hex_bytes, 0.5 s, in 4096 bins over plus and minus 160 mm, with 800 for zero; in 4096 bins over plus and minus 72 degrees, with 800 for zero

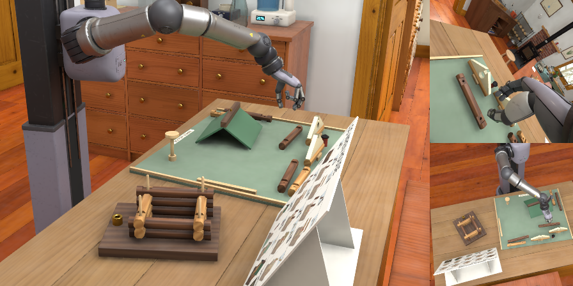R 225 514 1548, -2 100 0, 99 2 -14, 27, tips 12 20 105, 20 59 105, 6 59 106, -8 34 55. Base. Camera 643, 1 38 92, 100 -2 0

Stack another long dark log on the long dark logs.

89A858A857FD805947AA7800800800800800800800800800800800800800800800
